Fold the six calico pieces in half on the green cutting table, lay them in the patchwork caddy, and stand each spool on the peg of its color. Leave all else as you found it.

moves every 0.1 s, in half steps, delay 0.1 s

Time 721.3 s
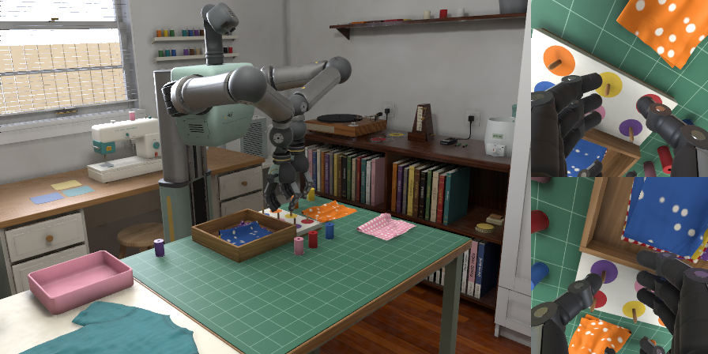C515 R511628626500600500409500542034t500473645i523525647m500525647r477525647e486524566 L524629658500600500591500458033t500526645i523475646m500476647r477475647e565525709

R541500509500508500500t500502500i500498500m500498500r500498500 L551500504500508500500t500498500r500501500
R556500512500510500500t500502500i500499500r500499500 L567500504500512500500m500501500
R568498512500514500500t500504500i500498500m500498500r500498500 L579498505500512498500t500496499i500502500m500503499r500502500
R574498511500516500500t500500501i500499500m500499500r500499500 L587498504500514498500t500499500i500501500m500501500r500501500
R574498511500514500500t500499500 L587498504500514500500i500502500r500501500
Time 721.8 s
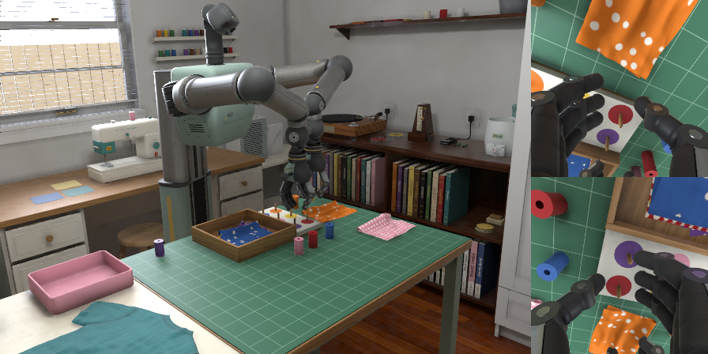C515 R528629629500600501414499552029t500476645i523523647m500523647r477523646e493525571 L544629659500600500586500449028t500523645i523476646m500478646r477476646e568524719

R570498510500512500500 L585498504500514500500t500501500i500501500e503488526
R568498510498514498500t500499500 L583498502500512498500
R563500509498514498500 L576496499500512498500t500501500
R561500507500512498500e529502537 L574498499500512498500
R561498505500510498500 L572498499500512498500
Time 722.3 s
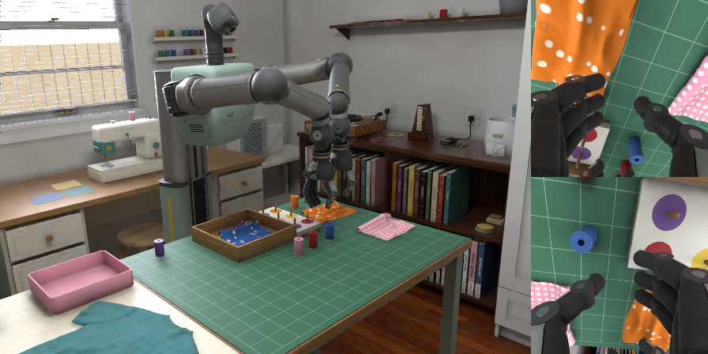C515 R545629631500600500421500561030t500475645i523523647m500523647r477523646e501526581 L564629659500600500580500440030t500524645i523477646m500477647r477477646e569522724

R557498503500510500500 L566498496500510500500
R553500504500510500500 L564498496500510500500
R549504502500510498500 L560502495500510498500
R548508500500508498500 L558506495500508498500
R546510501500508500500 L556510495500508498500
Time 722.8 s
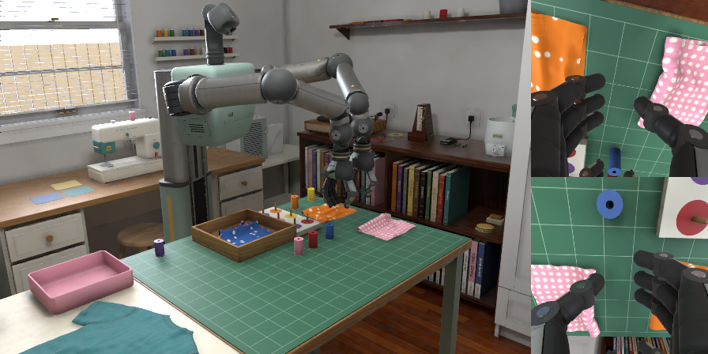C515 R560630632500600500426500568030t500475645i523523647m500523647r477523646e507529590 L582630658500600500574500432030t500524645i523477646m500477647r477477646e568523722

R544514501500508500500 L554514496500508500500
R542518501500508498500 L552518494500508500500
R540520499500506498500 L547520492500506498500
R534520498500506498500 L539520491500506498500
R526518499 L532518494
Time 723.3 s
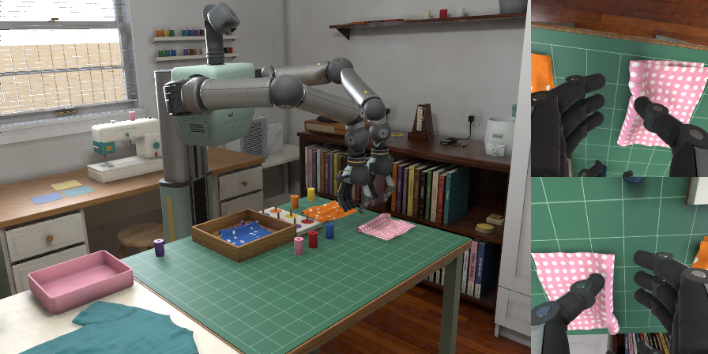C515 R573635632500600500431500573030t500475645i523523647m500523647r477523646e512534599 L597636656500600501569501427030t500525645i523477646m500477647r477477646e568528716

R518512498500504500500 L524512495498504498500
R512508499 L516508496
R504504500 L506504499
hold
hold
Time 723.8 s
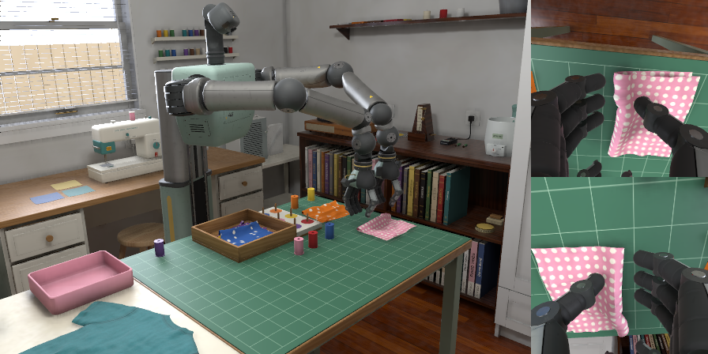C515 R575637632500600500432500574030t500475645i523523647m500523647r477523646e513536603 L600638655500600500568500426030t500525645i523477646m500477647r477477646e567530714

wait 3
R498504498t500501500 L498504500i500499500
R498512498t500504499i500498500m500498500r500498500 L498512498t500497500i500501500m500502500r500502500
R500520498t500501500i500499500m500499500r500499500 L498520496t500499500r500501500
R500524498t500502500i500499500m500499500 L497526494t500499500i500501500m500501500
R500526498t500505498i500497499m500497499r500498499 L498528496t500496499i500502500m500503500r500502500e496532484
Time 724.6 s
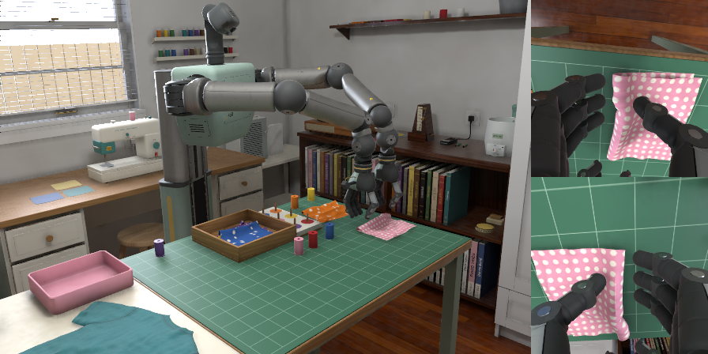C515 R576641631500600500432500574027t500477645i523522646m500522647r477522646e514539604 L600641654500600500568500426027t500523645i523478646m500479647r477478646e567533712

R498526496t500501500i500499500m500499500r500499500 L498526498t500500501i500499500m500501500r500500501e497532488
R498524498 L496524500t500497500i500501500m500502500r500502500e499528488
R496524500t500498501 L496524500t500501500m500499500r500501500e499526488
R498516500 L498516498500500500500t500501500
R496516500 L494516501
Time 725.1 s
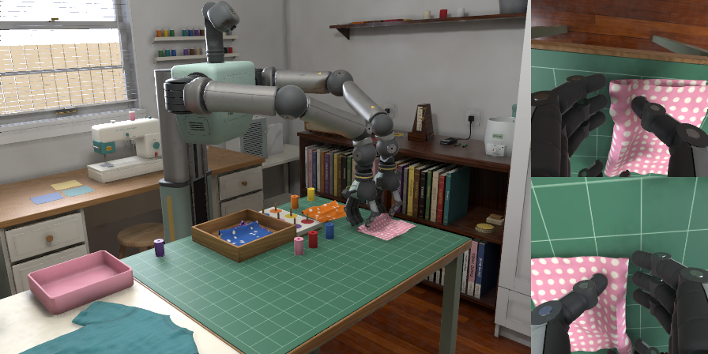C515 R576648631500600500432500574025t500478645i523521646m500521646r477521646e514543605 L600649654500600500568500426024t500522645i523479646m500480647r477479647e567539710

R498508498 L498508498
R496508500 L498508500
L498504500
R498500500
L496500502
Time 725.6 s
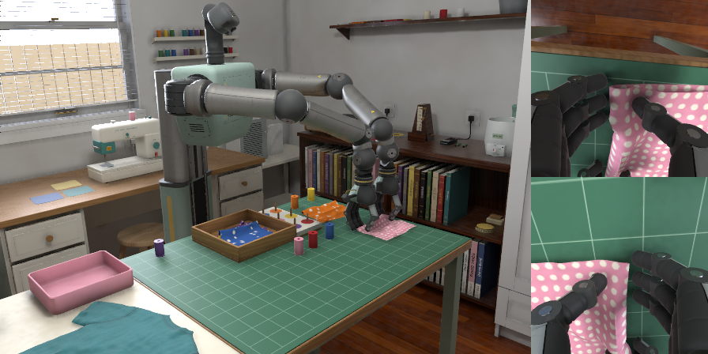C515 R576650631500600500432500574025t500478645i523521646m500521647r477521646e514544606 L600651654500600500568500426026t500522645i523479646m500479647r477479647e566540710

hold
R496500498
L498500500
hold
Rt500501500i500499500m500498500r500499500 Lt500499500i500501500m500502500r500502500
R498500498t500504500i500495500m500495500r500496500 Lt500496500i500504500m500505500r500505500
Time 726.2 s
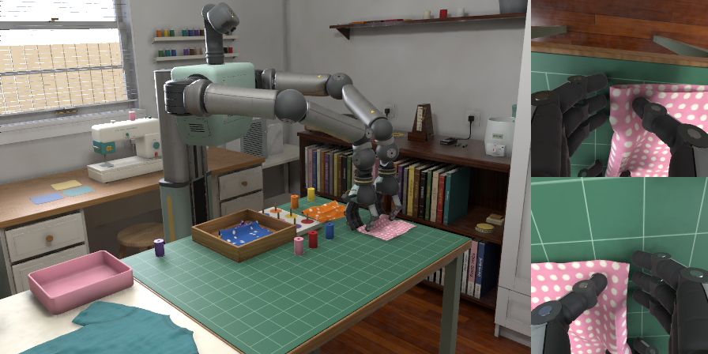C515 R576650631500600500432500574025t500478645i523521646m500520647r477521646e514544606 L600651654500600500568500426026t500522645i523479646m500479647r477479647e567540710

Rr500496500 Lr500505500
Rt500504500i500495500m500495500r500495500 Lt500496500i500504500m500505500r500505500
Rt500504500i500495500m500495500r500495500 Lt500496500i500504500m500505500r500505500
Rt500504500i500495500m500495500 Lt500495500i500504500m500505500r500505500
Rt500504500i500495500m500495500r500495500 Li500504500m500505500r500505500
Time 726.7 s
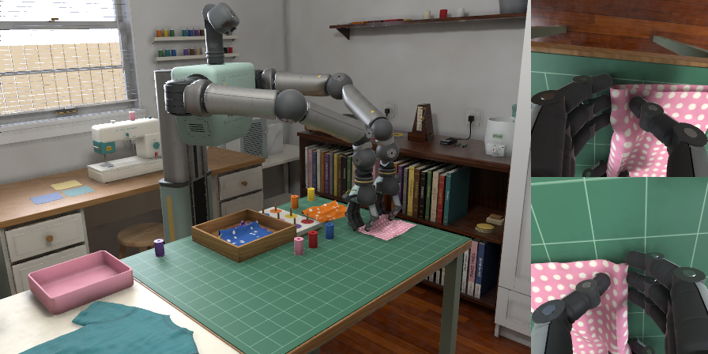C515 R576650631500600500432500574012t500482645i523513647m500513647r477514646e514544606 L600651654500600500568500426014t500518645i523485646m500486647r477487647e567540710

Rt500505500i500495500m500495500r500495500 Lt500495500i500504500m500505500r500505500
Rt500505500i500495500m500495500r500495500 Lt500495500i500504500m500505500r500505500
Rt500505500i500495500m500495500r500495500 Lt500495500i500504500m500505500r500506500
Rt500505500i500495500m500495500r500495500 Lt500495500i500504500m500506500r500506500
Rt500505500i500495500m500495500r500495500 Lt500495500i500504500m500506500r500506500
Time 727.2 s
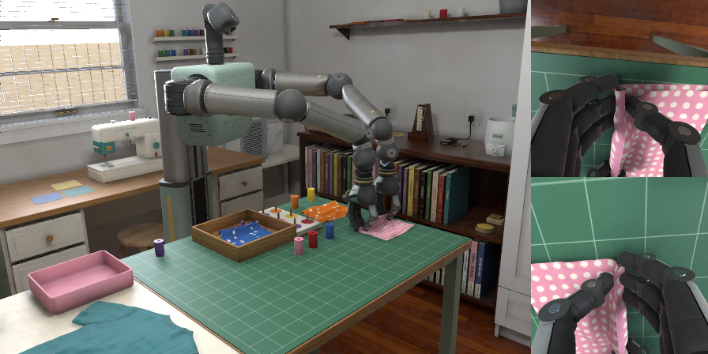C515 R576650631500600500432500574003t500487645i523507647m500507647r477507647e514544606 L600651654500600499568499426002t500513645i523490646m500493647r477494647e567540710

Rt500505500i500495500m500494500r500495500 Lt500495500i500504501m500506500r500506500
Rt500506500i500495500m500494499r500495500 Lt500494499i500504500m500506499
Rt500502499i500499499m500497498r500499499 Lt500499499i500505500m500503499
Rt500507497i500497499m500494497r500497499 Li500506499
Rt500510495i500496498m500491496r500496498 Lt500497499i500501500m500504498r500501499
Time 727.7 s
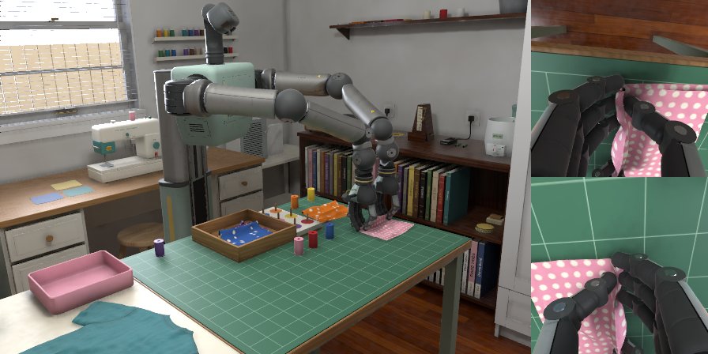C515 R576650631500600500432500574000t500489645i523501646m500506648r477503646e514544606 L600651654500600500568500426000t500513645i523497646m500495648r477500647e566540710

Rt500511496 Lt500493498i500500499m500505498r500502498
Rr500496499 Lt500490497i500501499m500507498r500504498
Rr500497499 Lt500489496m500508497r500504498
Li500502499
R498502500
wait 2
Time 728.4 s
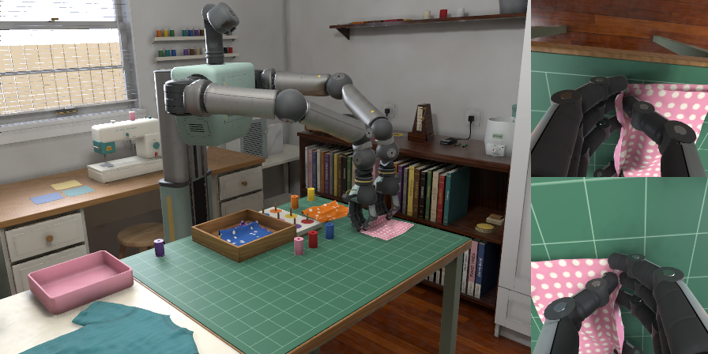C515 R576650631500600500432500574000t500490645i523498645m500507648r477500646e514544606 L600651654500600500568500426000t500511645i523499645m500494648r477502646e566540710

R498502500
R500502498
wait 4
R498500498 L498500500
R498498498500500498500 L498498500
R500496498502500498500 L498496500
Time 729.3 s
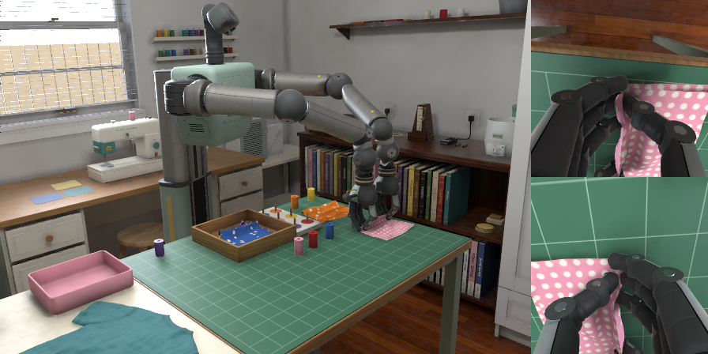C515 R576650630500600500432500573000t500491645i523498645m500507648r477500646e514544606 L600651654500600500568500426000t500511645i523499645m500494648r477502646e566540710

R500492500 L498492500498498502500
R498490500502500498500 L498488500
R498488500 L498488500
R498486498 L498488498
R500486498 L500486498
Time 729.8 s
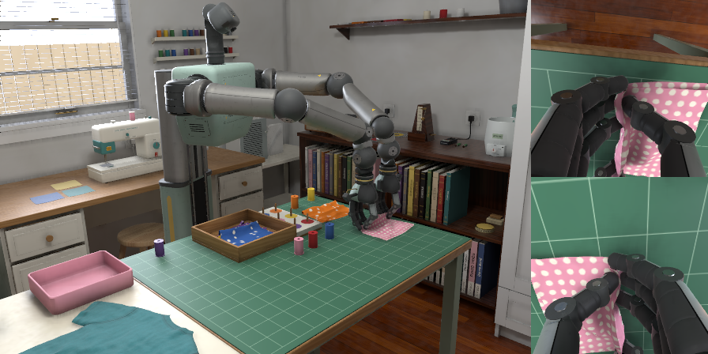C515 R577647630501600501432500573000t500491645i523498645m500507648r477500645e514543604 L600649653499600499568500427000t500511645i523499645m500494648r477503645e567539710

R502486496502500498500 L500484496498500502500
R504484496 L501484494
R503484494 L503484494
R503484494 L503484494
R501486494 L504486496
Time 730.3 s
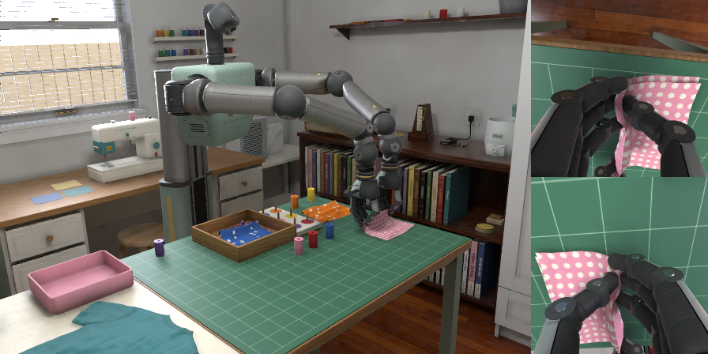C515 R578644629502600502432500573000t500491645i523498645m500507648r477499645e513541603 L601645652498600498568500427000t500510645i523499645m500494648r477503645e566537709

R502488496 L502488496
R500492496 L500490498
R498494498
L498498500498500500500
R498498500
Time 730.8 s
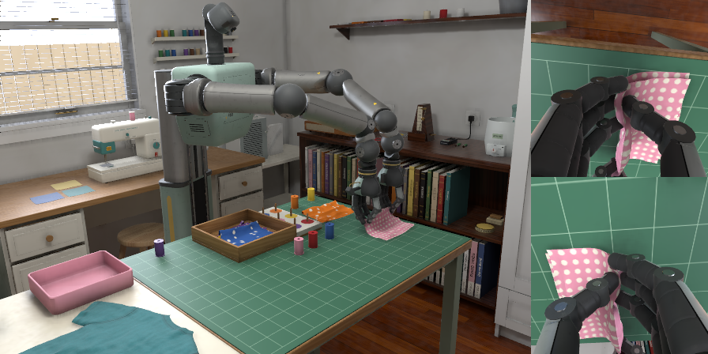C515 R579642628502600502432500573000t500491645i523498645m500507648r477499645e513540603 L602643651498600498568500427000t500510645i523499645m500494648r477503645e566537709

hold
hold
R498494496502500498500 L500494498
R501490494 L502488496
R503482492 L505480491500502500500
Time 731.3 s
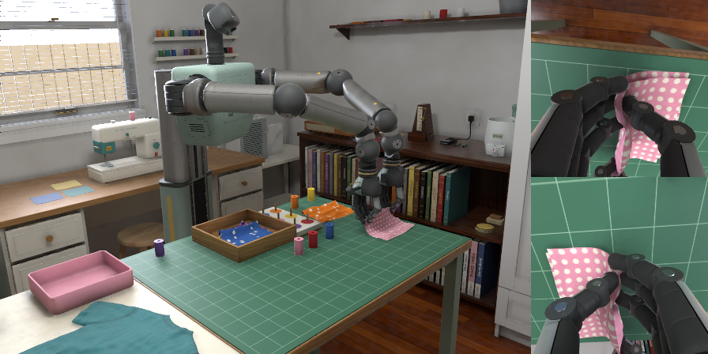C515 R580641627503600503432500573000t500491645i523498645m500507648r477499645e513539602 L603642650498600497568500427000t500510645i523499645m500494648r477503645e566536708

R505476491 L507476489
R507470489 L507470489500500502500
R507468489 L507466489
R507462489502500498500 L507462489498500500500
R505460491 L503460492
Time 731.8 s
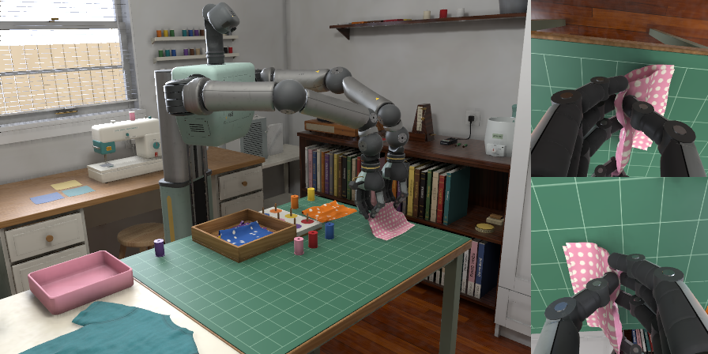C515 R582634625504600503432500573000t500491645i523498645m500507648r477499645e513535601 L606635647497600497568500426000t500510645i523499645m500494648r477503645e565533705

R503460494 L502460496
R502460496 L500458498
R500458498e501474510 L498458500
R498456500 L496456502
R496454502500498500500 L495454505500498502500
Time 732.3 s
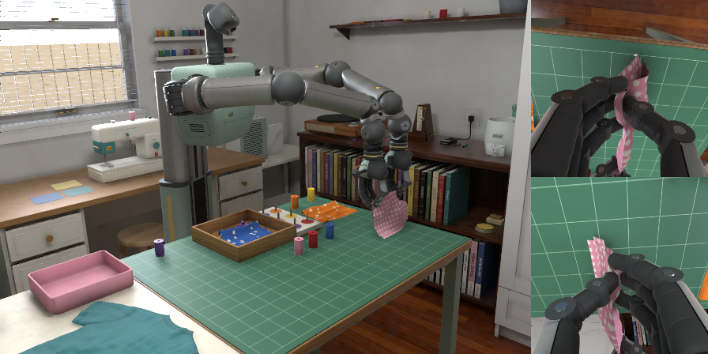C515 R583623624504600503432500573000t500491645i523498645m500507648r477499645e512528601 L606624646497600496568500426000t500510645i523499645m500494648r477503645e564527706

R496452502500496500500 L493452507500494502500
R496450502500492500500 L489450509500492500500
R494450503500492500500 L488448514500492500500
R495452505500492500500 L488452514500492500500
R495458507500492502500 L487458512500492500500
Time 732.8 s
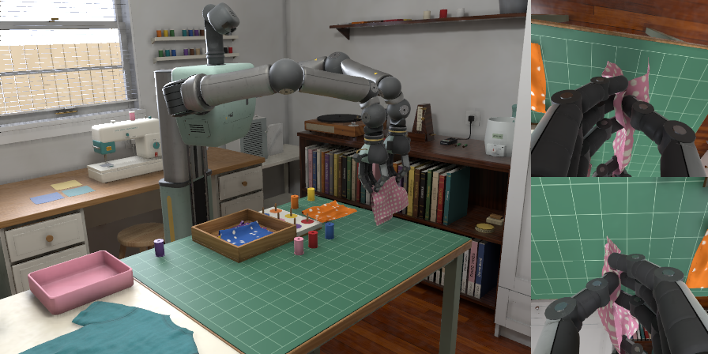C515 R583610624504600504428500569000t500491645i523498645m500507648r477499645e510520601 L605611649497600496572500431000t500510645i523499645m500494648r477503645e565519711

R496466504500494500500 L489468511500494500500
R496478504500496500500 L493478509500496500500
R496488500 L495488505
hold
R496498498
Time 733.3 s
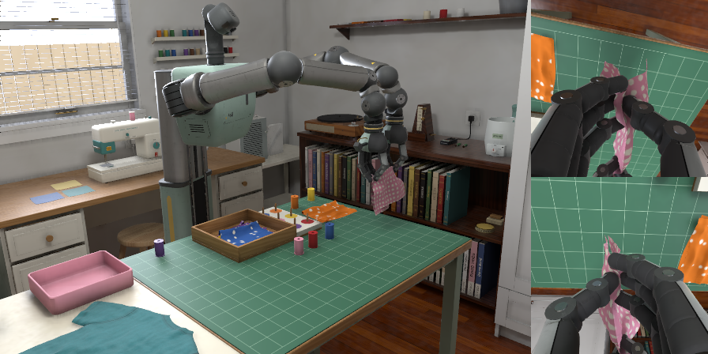C515 R583605625503600504425500566000t500491645i523498645m500507648r477499645e510517602 L603606650497600496575500433000t500510645i523499645m500494648r477503645e565516714

hold
hold
hold
L496498500500498500500
R494498501
hold
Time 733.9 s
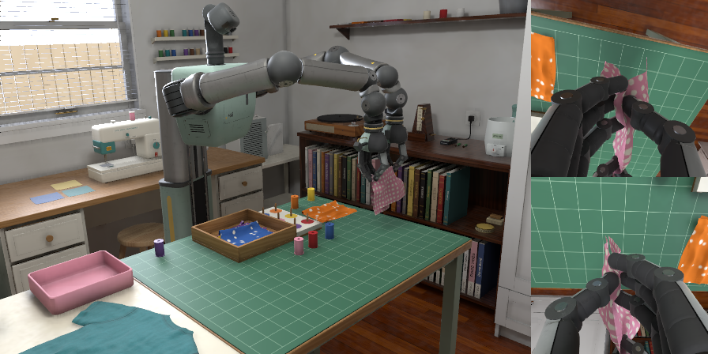C515 R583605625503600504425500566000t500491645i523498645m500507648r477499645e510517601 L603606650497600496575500434000t500510645i523499645m500494648r477503645e565516714

hold
hold
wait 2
B498502496
B493509484
B485518466
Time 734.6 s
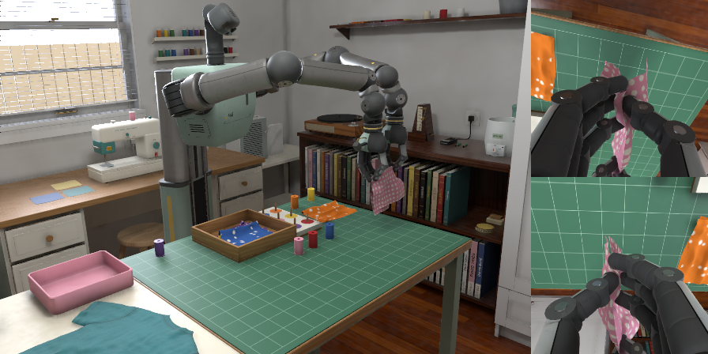C515 R581605624503600504427500568000t500491645i523498645m500507648r477499645e508517602 L602606649496600496574500433000t500510645i523499645m500494648r477503645e565516714

R494496503 L495496505 B478527450
B474534440
B472537435
B472537435
B475533441
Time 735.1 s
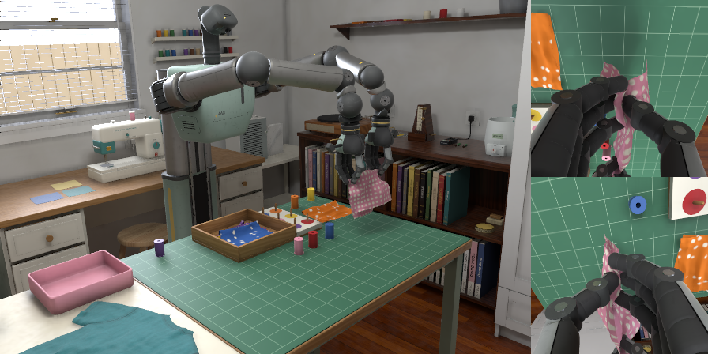C515 R559604618504600503443500582000t500491645i523498645m500507648r477499645e483517611 L585606638496600497557500418000t500510645i523499645m500494648r477503645e563516708

B480526451
B486518466
B493508484
hold
hold
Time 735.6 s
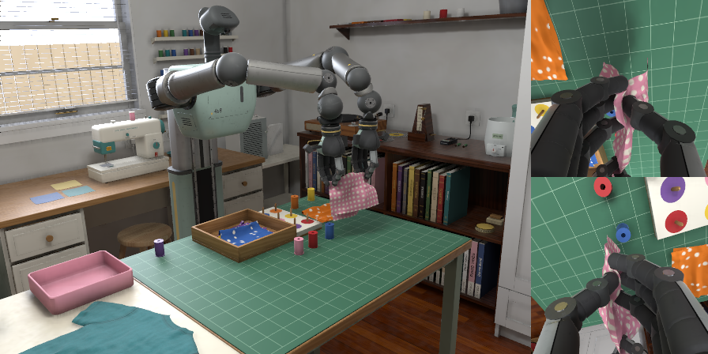C515 R549605616504600502452500588000t500491645i523498645m500507648r477499645e473517618 L577606633495600497549500413000t500510645i523499645m500493648r477503645e562516705

hold
hold
hold
hold
hold
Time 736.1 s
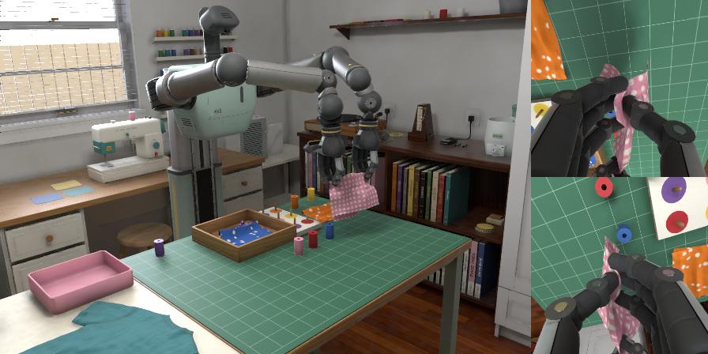C515 R549605616504600502452500588000t500491645i523498645m500507648r477499645e472517618 L577606633495600497549500413000t500510645i523499645m500493648r477503645e562516706

hold
hold
hold
hold
hold
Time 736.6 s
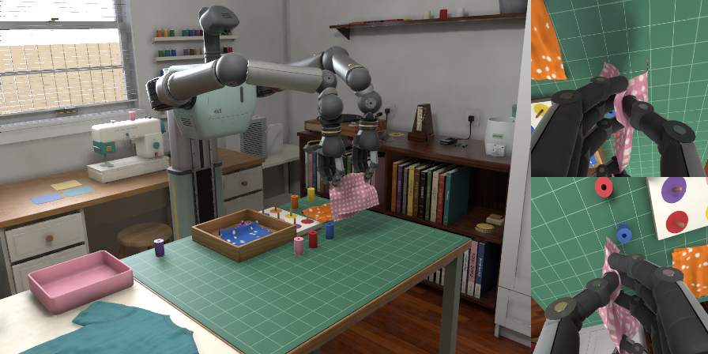C515 R549605616504600502452500588000t500491645i523498645m500507648r477499645e473517618 L577606632495600497549500413000t500510645i523499645m500493648r477503645e562516705

hold
hold
hold
hold
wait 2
R485498494500498500500e493496495 L485498496500498500500
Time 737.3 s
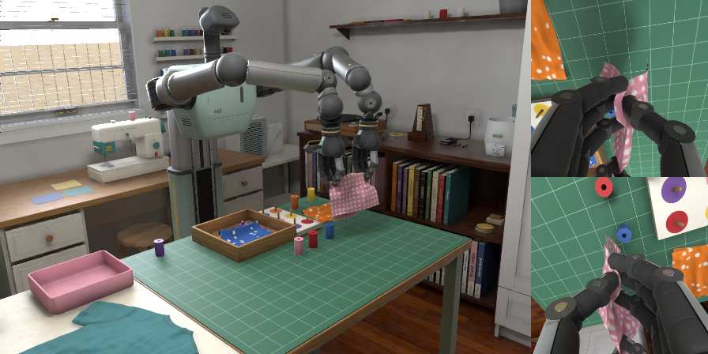C515 R549605616504600502452500588000t500491645i523498645m500507648r477499645e473517618 L577606632495600497549500413000t500510645i523499645m500493648r477503645e562516705

R472498483e480484486 L470498487
R457496473500496500500 L451498478500496500500
R441496465500492500500 L438496471500494500500
R433498458502492498500 L428498466500492500500e470492465
R428500452502492500500 L421498463500492500500e463492460
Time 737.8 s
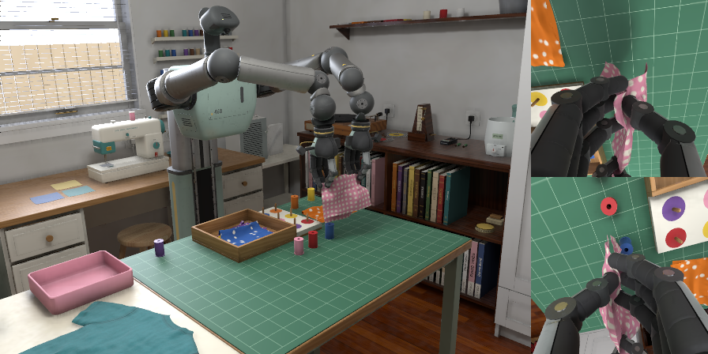C515 R537605608505600503448500585000t500491645i523498645m500507648r477499645e461512609 L565606626495600497553500415000t500510645i523499645m500493648r477503645e558515701

R424500453500492500500 L419498463500492500500e463500460
R427500458500490500500 L422500467500492500500
R431498460500492500500 L424500469500492500500
R431500462500492502500 L426498471500492500500
R431502464500492502500 L428500470500492500500
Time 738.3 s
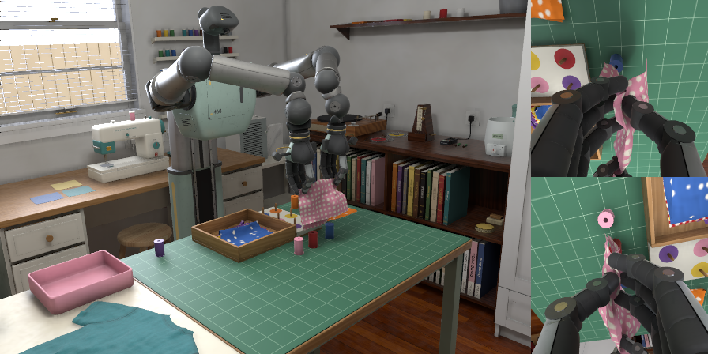C515 R520605597505600503442500581000t500491645i523498645m500507648r477499645e443511598 L546606617496600497558500419000t500510645i523499645m500493648r477503645e549516691

R433502466500492500500 L428502472498492500500
R433504466500492500500 L428506474498492500500e456502465
R436506469500494500500 L431508476500494502500e452500465
R440508473500494500500 L437508477500494502500
R445510476500494502500 L443510481500494500500
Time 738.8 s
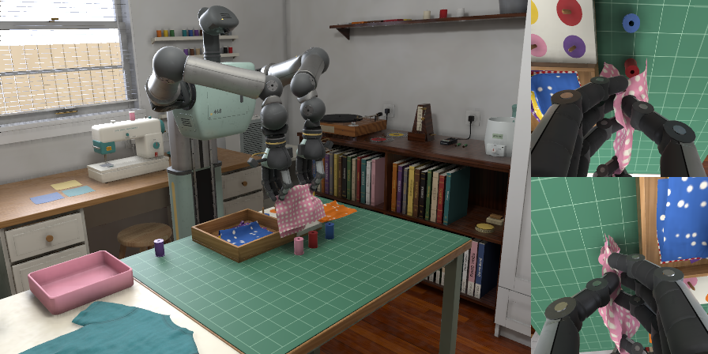C515 R502607587504600504436500577000t500491645i523498645m500507648r477499645e427511593 L527608609496600497564500423000t500510645i523499645m500493648r477503645e538517683

R453512481498496502500 L452512486500496500500
R460514487498498500500 L459514491498496500500
R467516490500498500500 L465516494
R469520494500498500500 L467518496
R473522497500498500500 L474520499500498500500
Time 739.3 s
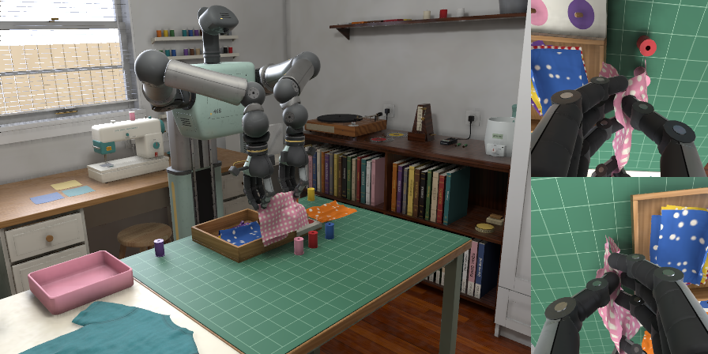C515 R491611582504600504434500575000t500491645i523498645m500507648r477499645e418513590 L515612605496600496566500425000t500510645i523499645m500493648r477503645e532520678

R478524503 L476524503
R483524508 L483524508
R488522514 L488524514
R488522518 L488522518
R486522520 L486522520
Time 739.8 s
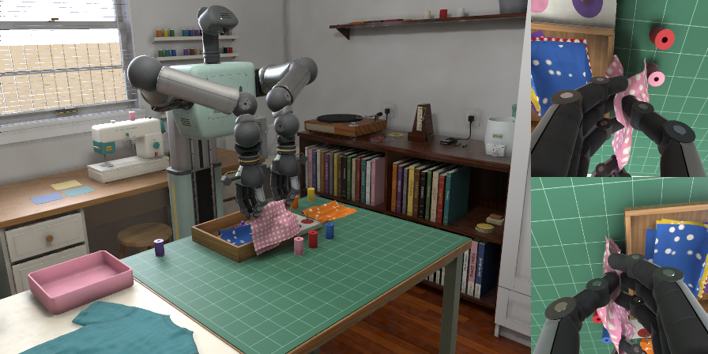C515 R486618583504600504433500574000t500491645i523498645m500507648r477499645e415517589 L510619605497600496567500426000t500510645i523499645m500493648r477503645e532524677

R484520522 L484520522
R484516522 L482518522
R490508515 L490510515
hold
L500498504
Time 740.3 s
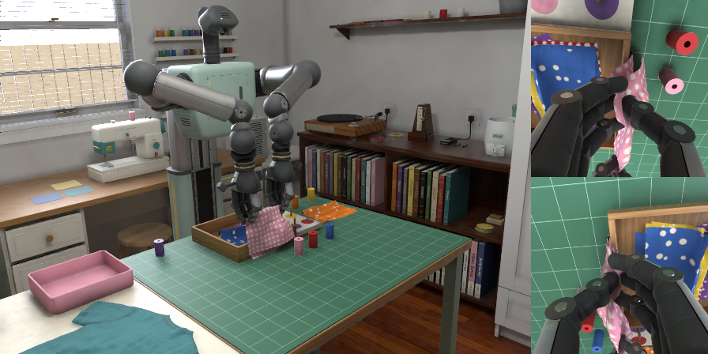C515 R482622587504600504433500574000t500491645i523498645m500507648r477499645e413519588 L506623609497600496567500426000t500510645i523499645m500493648r477503645e534526678

R500498502
hold
hold
L500498504
R502496504
L502498504
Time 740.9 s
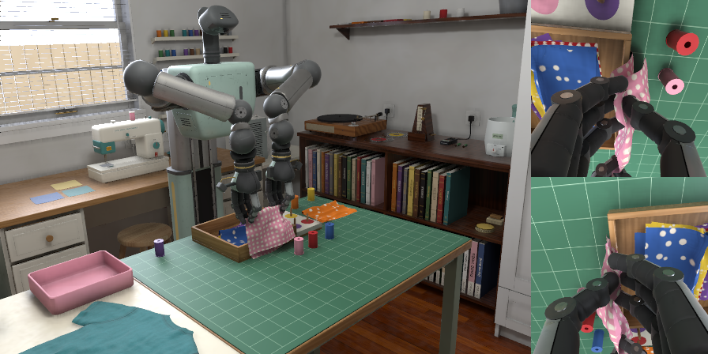C515 R483622587504600504433500574000t500491645i523498645m500507648r477499645e413519588 L506623610496600496567500426000t500510645i523499645m500493648r477503645e534526678

hold
hold
hold
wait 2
R489506513 L490504515
R481512524 L481512524
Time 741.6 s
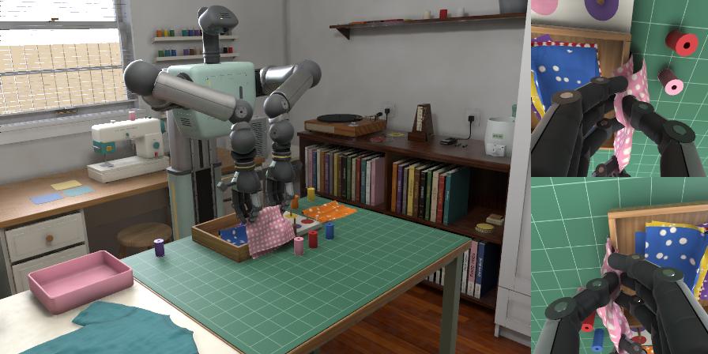C515 R482623588504600504433500574000t500491645i523498645m500507648r477499645e412519588 L505624611497600496567500426000t500510645i523499645m500493648r477503645e534526679

R475514529 L477514529
R477514529 L475514529
R477514529 L477514529
R477512527 L477514529
R477512527 L479512527
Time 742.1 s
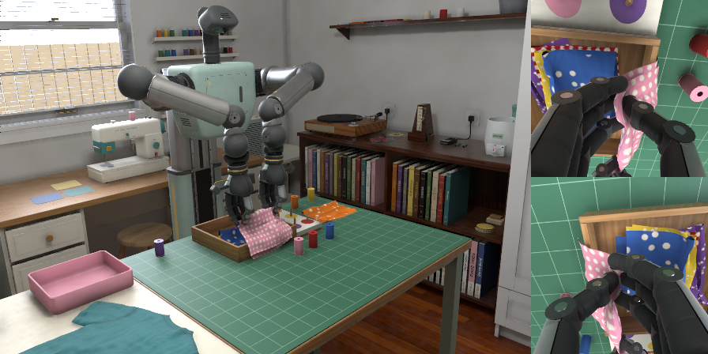C515 R476627594504600504433500574000t500491645i523498645m500507648r477499645e407522588 L500628617497600496567500426000t500510645i523499645m500493648r477503645e537529680

R477512529 L477514527
R477512529 L475512529
R477512527e482522498 L477512529e500506498
R479512527 L479512527e500502500
R477512527 L479512527
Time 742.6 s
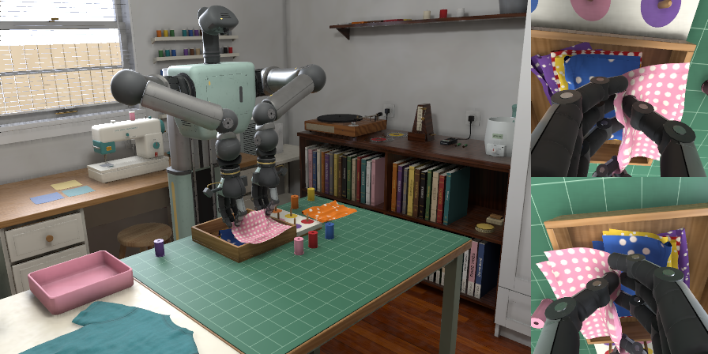C515 R469631602504600504433500574000t500491645i523498645m500507648r477499645e402526587 L493632625497600496567499426000t500510645i523499645m500493648r477503645e538530680

R479510527 L477512527
R479510529 L477512529
R479512527 L479512527
R477512527 L479512527
R479512525 L479512527
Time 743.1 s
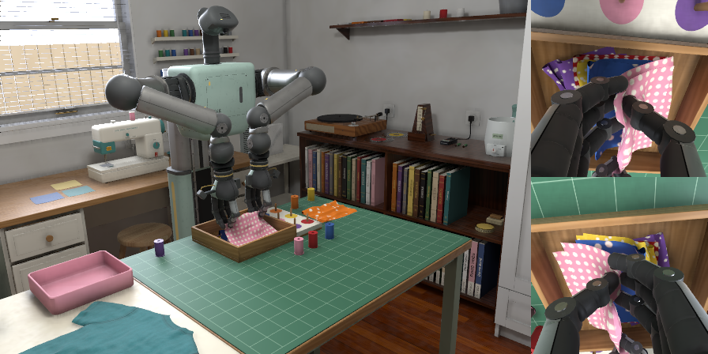C515 R464635608504600504433500574000t500491645i523498645m500507648r477499645e399528587 L488636631497600496567499426000t500510645i523499645m500493648r477503645e538533680

R479510525 L479512527
R481510522e484526500 L481510524
R482510522 L482510522
R482510522 L482510522
R482510522 L482510520
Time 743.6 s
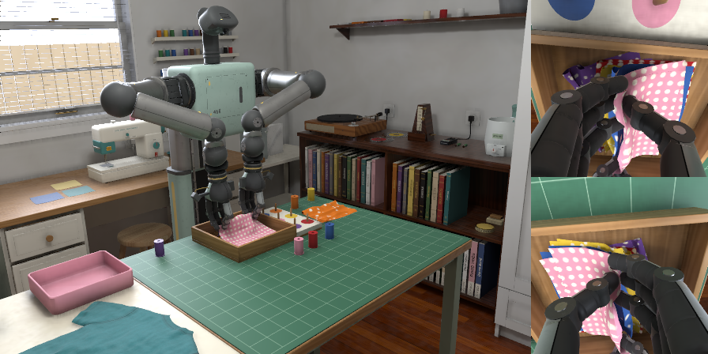C515 R459638613504600504433500574000t500491645i523498645m500507648r477499645e395533587 L482639636497600496567499426000t500510645i523499645m500493648r477503645e538535680

R484510520 L484510520
R486508518 L486510520
R488506518 L488508518
R490506515 L490506515
R493504511 L491504511
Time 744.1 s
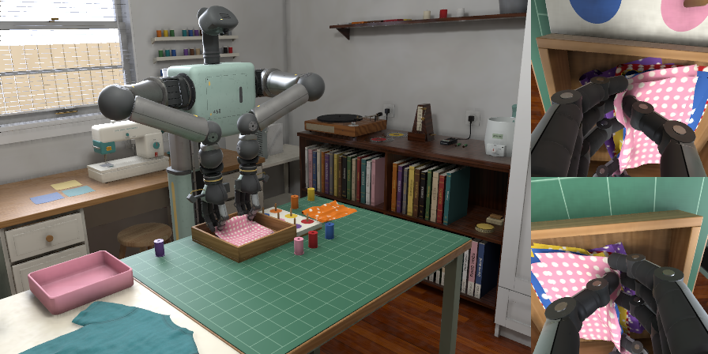C515 R455640617504600504433500575000t500491645i523498645m500507648r477499645e393535588 L479641641497600496567499426000t500510645i523499645m500493648r477503645e537538679

R495502509 L495502509
L496500504
hold
R500498502
hold
Rt500509496 Lt500491496
Rt500503497i500505501m500496498r500505501 Lt500496497i500495501m500503497r500494501
Rt500492499i500517502m500508499r500516502 L500498504t500507499i500485502m500492499r500482502
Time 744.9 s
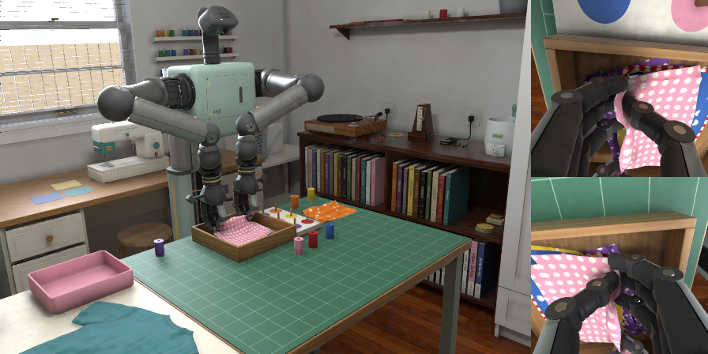C515 R454641618504600504433500574000t500491645i523498645m500507648r477499645e393535588 L478642641496600496567500426000t500510645i523499645m500493648r477503645e537538679

R498498504t500485499i500519501m500515498r500517500 Lt500514500i500479502m500485499r500481501
Rt500484501i500518501m500517499r500520501 Lt500516501i500482501m500483500r500479501
Rt500489500i500513500m500511499 Lt500511501m500489500
Rm500505500
Rt500498500 Lt500502500
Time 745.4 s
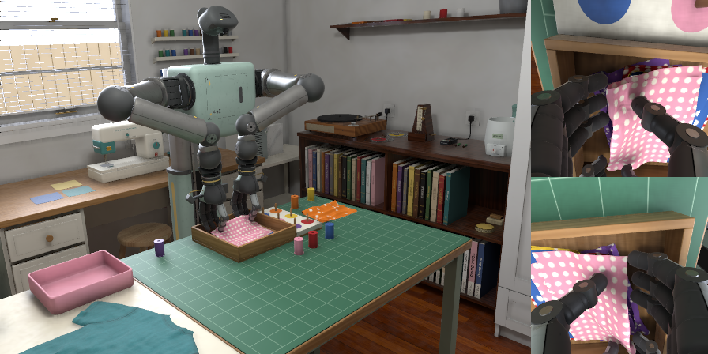C515 R454641618504600504433500574029t500476645i523521646m500523646r477521647e393535588 L478642641496600496567500426029t500524645i523477647m500477647r477479647e537538679

Lr500498500
hold
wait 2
L498498504
hold
R498498504 L498498504
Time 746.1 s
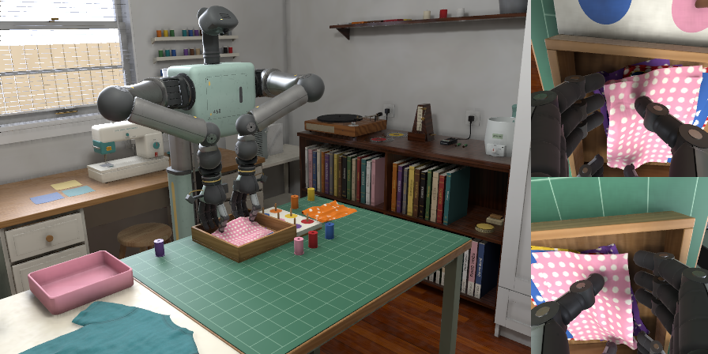C515 R454641618504600504433500574031t500475645i523523646m500523646r477523647e393535588 L478642642496600496567500426031t500525645i523476647m500477647r477476647e537538679

hold
R498498504 L498498504
hold
R498498504 L498498504
hold
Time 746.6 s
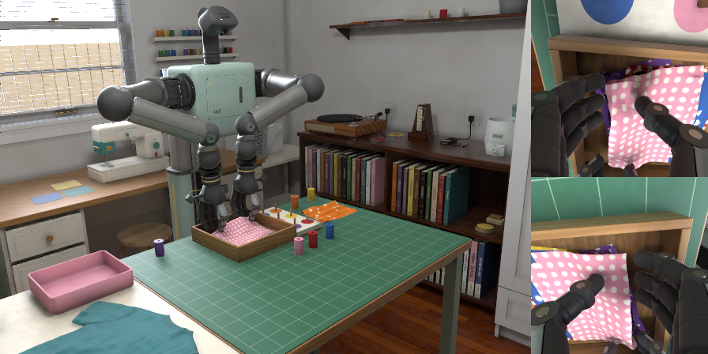C515 R454641619504600504433500574031t500475645i523523646m500523646r477523647e393535588 L477642642496600496567500426031t500525645i523476647m500477647r477476647e537538679

R498496504
R500490502498498500500 L500492504
R500484502 L500486504
R500480502 L500480502502500500500
R500476502 L502476502
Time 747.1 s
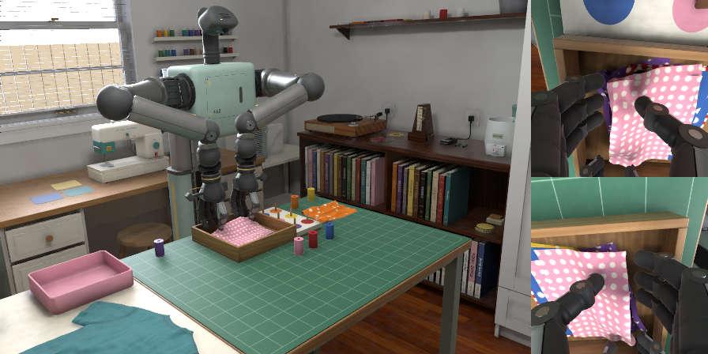C515 R454638619504600503433500574031t500475645i523523646m500523646r477523647e392534588 L477639642497600497567500426031t500525645i523476647m500477647r477476647e537537679

R502474500498500502500 L502472500502500498500
R504470498 L504470500
R505470495496500502500 L508470497502500498500
R509470491496500504500 L511470495504500496500
R507474491496500504500 L509474493
